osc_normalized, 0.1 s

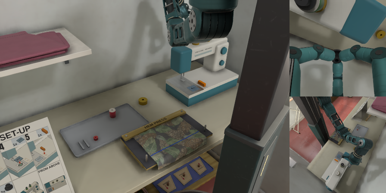R 458 -405 311, 0 0 -100, 35 94 0, 11, tips 0 -14 135, 10 6 136, -13 7 136. Base. Camera -260 671 771, 56 -62 -55, -75 -66 -2

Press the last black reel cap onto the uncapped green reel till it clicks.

[-0.087, -0.136, 0.049, -0.009, 0.001, -0.086, 1.00, 0.000, 0.000, 0.000, 0.000, 0.000, 0.000, 0.000, 0.000, 0.000, 0.000, 0.000, 0.000]
